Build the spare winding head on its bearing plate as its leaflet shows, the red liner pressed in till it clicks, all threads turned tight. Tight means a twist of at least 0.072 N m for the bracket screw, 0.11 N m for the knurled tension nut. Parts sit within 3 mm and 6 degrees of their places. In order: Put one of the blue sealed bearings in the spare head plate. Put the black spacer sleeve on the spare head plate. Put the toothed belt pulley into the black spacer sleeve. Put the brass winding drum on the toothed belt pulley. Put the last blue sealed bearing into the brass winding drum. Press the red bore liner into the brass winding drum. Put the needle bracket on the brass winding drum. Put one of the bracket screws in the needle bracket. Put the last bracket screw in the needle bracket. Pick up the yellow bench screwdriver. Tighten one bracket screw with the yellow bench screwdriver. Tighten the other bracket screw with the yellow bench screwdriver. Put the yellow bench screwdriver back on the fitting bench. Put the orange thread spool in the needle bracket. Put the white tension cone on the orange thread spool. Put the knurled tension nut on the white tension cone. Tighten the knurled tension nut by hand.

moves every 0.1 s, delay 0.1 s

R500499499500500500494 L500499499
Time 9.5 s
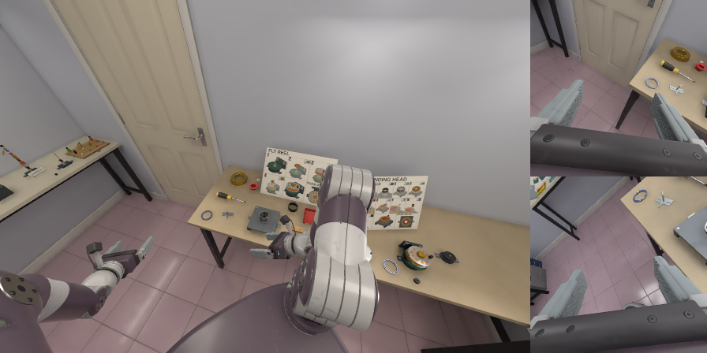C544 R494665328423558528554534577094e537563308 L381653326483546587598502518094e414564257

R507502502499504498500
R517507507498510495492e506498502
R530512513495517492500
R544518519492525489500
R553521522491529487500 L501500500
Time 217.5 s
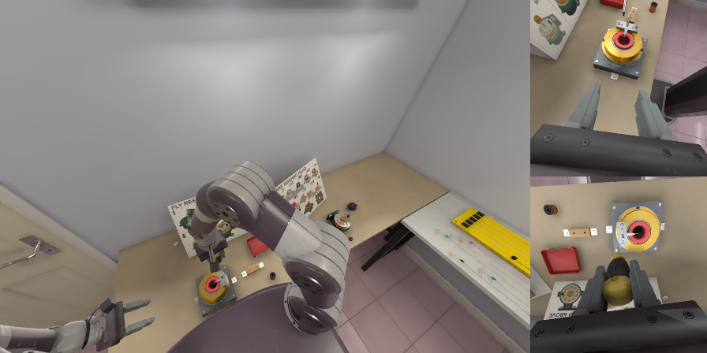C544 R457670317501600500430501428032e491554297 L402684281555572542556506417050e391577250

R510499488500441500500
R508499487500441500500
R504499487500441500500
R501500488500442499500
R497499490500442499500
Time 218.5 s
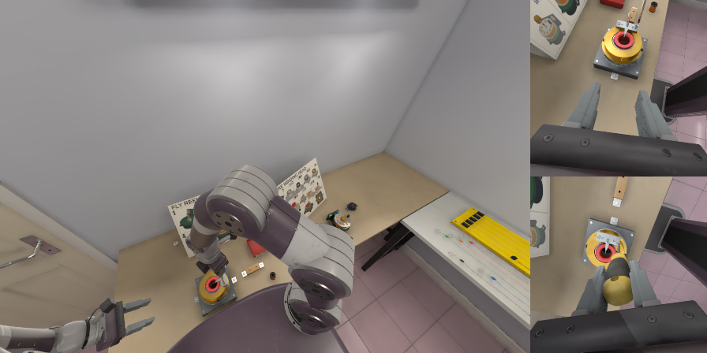C544 R458670308501600500580500440032e491553293 L402685281555572542556506417050e391577250

hold
R501499500500478500500
R500499501500456500500
R499499501500447500500
R499500501500447500500
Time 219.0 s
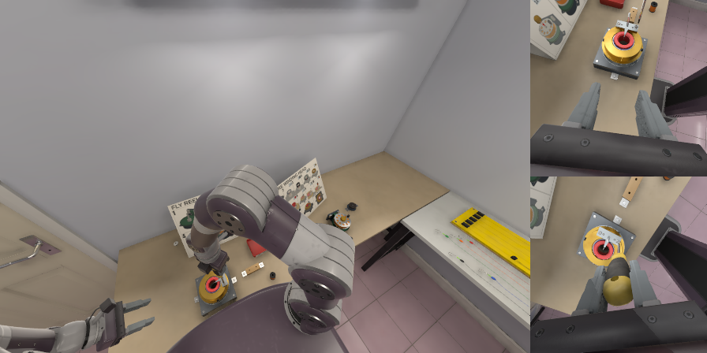C544 R457670309501600500597499476032e491553294 L402685281555572542556506417050e391577250

R499500500501447500500
R499499500501447501500
R499498499500447500500
R499499499500449500500
R500499499500467500500
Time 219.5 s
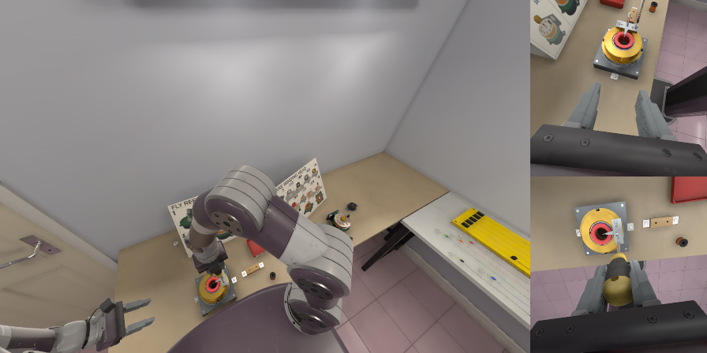C544 R456670309501600500575499566032e490553293 L402684281555572542556506417050e391577250

R501499499
hold
R501499499500500500500
R502500500
R502502501
R503503501
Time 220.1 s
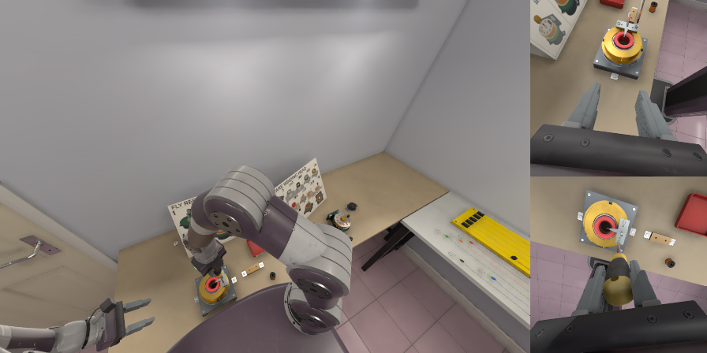C544 R456670309501600500560499580032e490554294 L402685281555572542556506417050e391577250

R502504501
R502504500
R502504500
R502504500
R501499500
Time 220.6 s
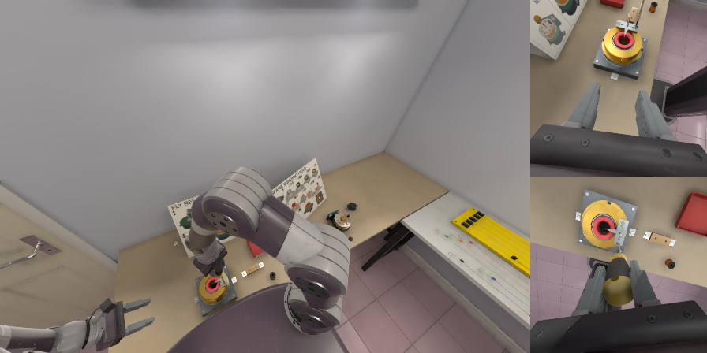C544 R456672309501600500560499580032e489555294 L402685281555572542556506417050e391577250

hold
R501499500
hold
hold
hold
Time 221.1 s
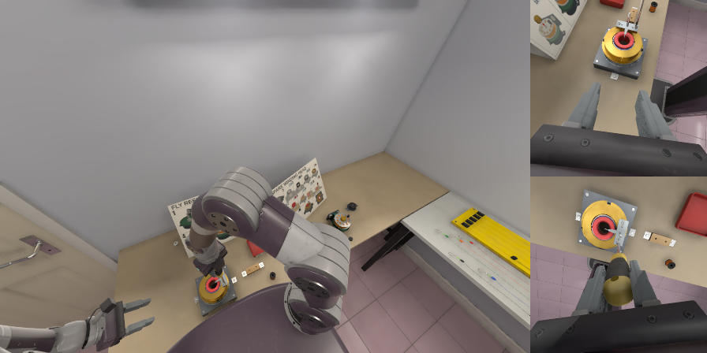C544 R456672309501600500561499580032e489555294 L402684281555572542556506417050e391577250

R502500500
R503502500500503501500
R504501501500522501500
R505502501500544500500
R505502501500555500500
R505502500500557499500
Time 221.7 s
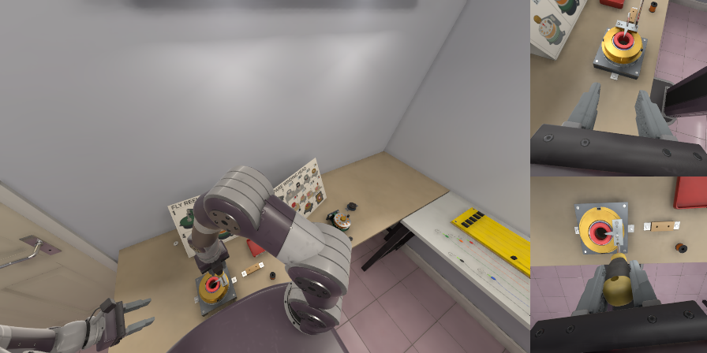C544 R457672310500600500592500540032e490555295 L402685281555572542556506417050e391577250

R505501499500558499500
R505501499500558499500
R505501498499557499500
R505501498499557499500
R505501498499557499500
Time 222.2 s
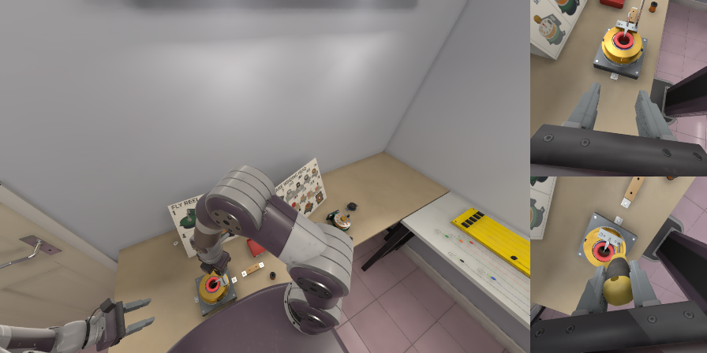C544 R458673309499600500580501440032e490554295 L402685281555572542556506417050e391577250

R504501497499557498500
R503501497499557498500
R503501497499556499500
R502500497499557499500
R502500497499557499500
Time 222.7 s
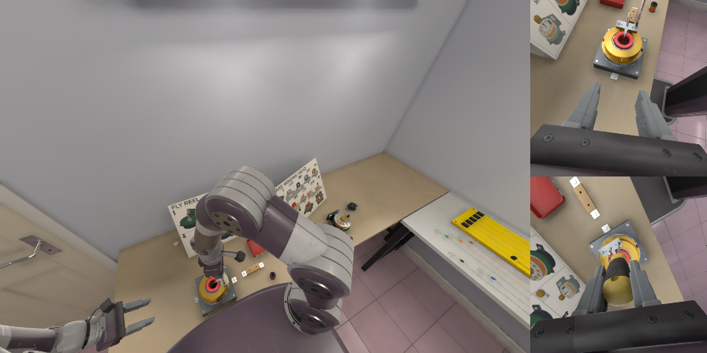C544 R459673308499600500489500401032e490554294 L402685281555572542556506417050e391577250

R501501497499557499500
R501501497499557499500
R500501498499557499500
R500500499499557499500
R500500499499556500500
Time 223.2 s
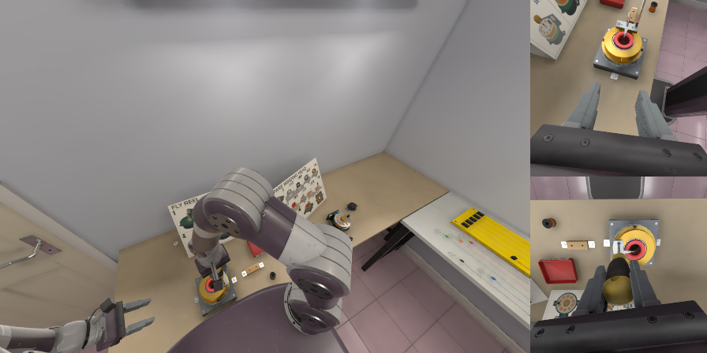C544 R458673307500600500409500459032e489554293 L402685281555572542556506417050e391577250

R500500500500557500500
R500500500500557500500
R499500501500557499500
R500500502500557499500
R501500502500557500500
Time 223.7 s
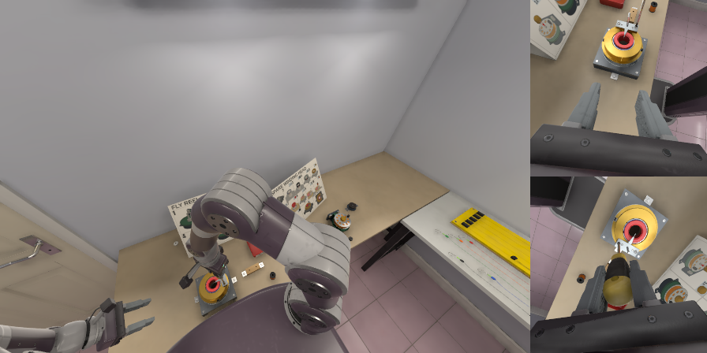C544 R456673307500600500418501557032e489555294 L402685281555572542556506417050e391577250

R502500503500557500500
R502500503500557500500
R502500503500557499500
R502500502501553499500
R502500502501534499500
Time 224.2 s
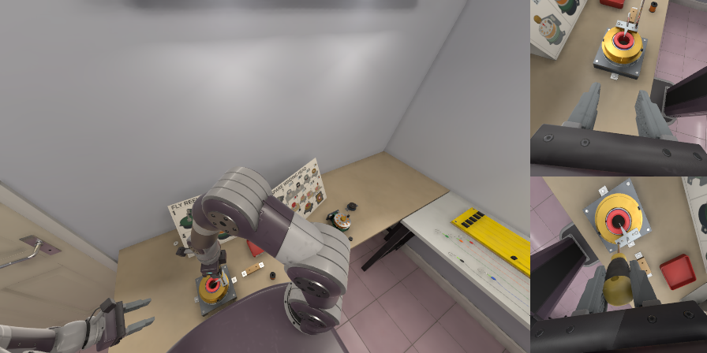C544 R456673309500600499506501600032e489555295 L402685281555572542556506417050e391577250

hold
hold
R502500500501500499500
hold
R502499500
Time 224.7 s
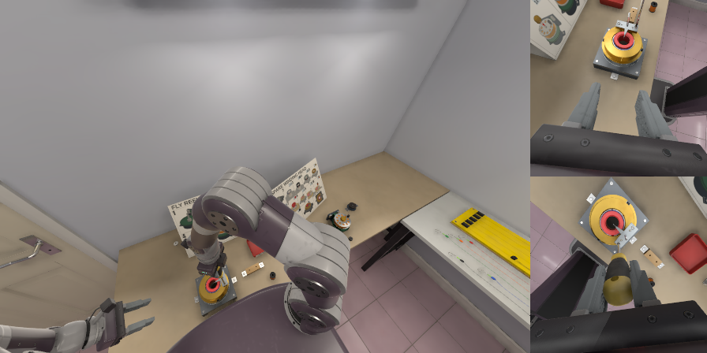C544 R456673309500600500518500598032e489555295 L402685281555572542556506417050e391577250

R502496500501499499500
R502492499501494499500
R501493498501475499500
R500496497500455500500
R501499496500445500500
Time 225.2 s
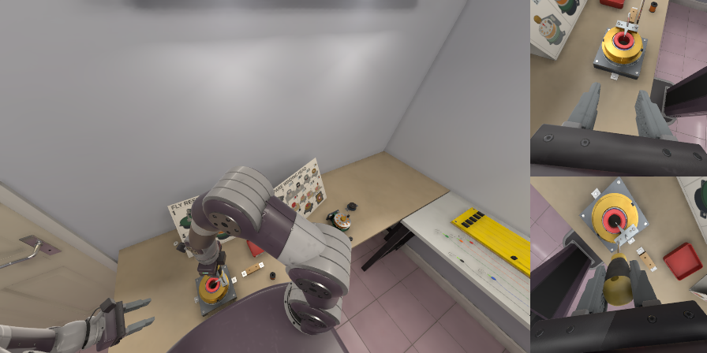C544 R456671308501600500483500599032e489554293 L402684281555572542556506417050e391577250

R502500496500442500500
R503500496500441500500
R503499497500441500500
R504499497500442500500
R504499498500441500500
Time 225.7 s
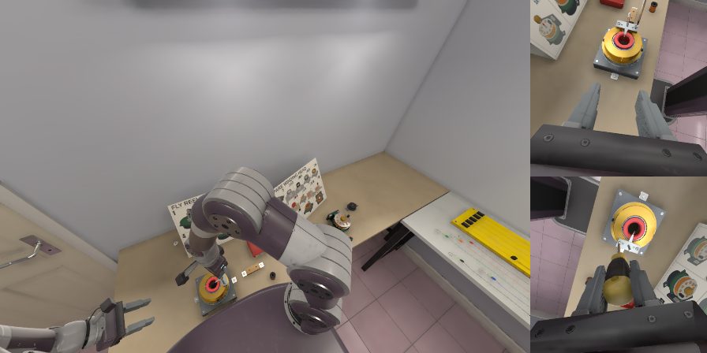C544 R457671306500600500406500533032e490553293 L402684281555572542556506417050e391577250

R505499499500441500500
R505499499500441499500
R505500500501441499500
R505500501501441500500
R504499502500441500500
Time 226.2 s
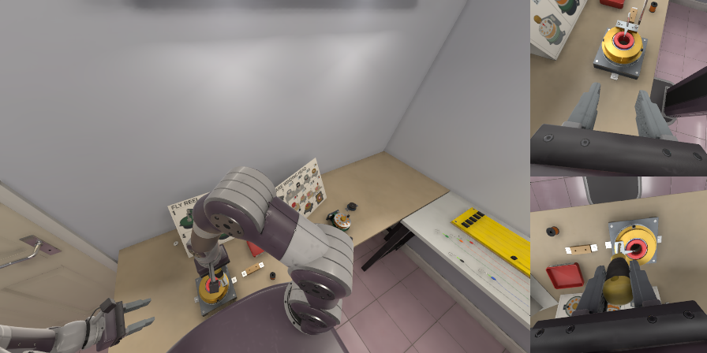C544 R459671306501600500426501433032e491553293 L402685281555572542556506417050e391577250

R504499502500440500500
R503499503500441500500
R503499503501441500500
R502499503501441500500
R501500503501441500500
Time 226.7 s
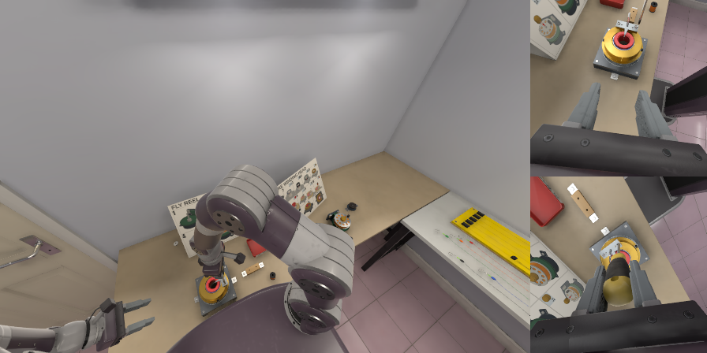C544 R460671308500600500525500403032e491553293 L402685281555572542556506417050e391577250

R500500504501441500500
R500499503501441500500
R499499502501441500500
R499500502500444500500
R500501501500465500500
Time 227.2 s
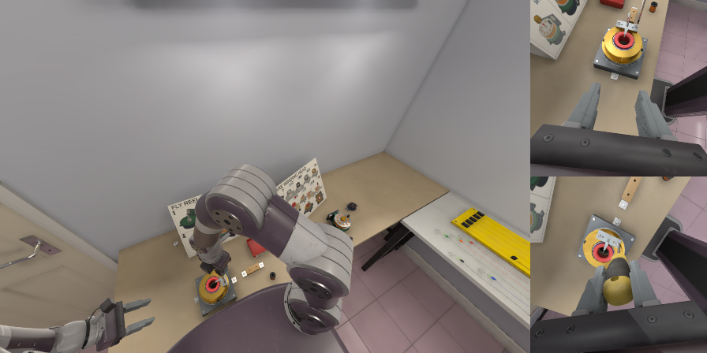C544 R459671309501600500597500474032e490554294 L402685281555572542556506417050e391577250

R501502500500486500500
R502503500
R502503500
R502504499
R502505499500505500500
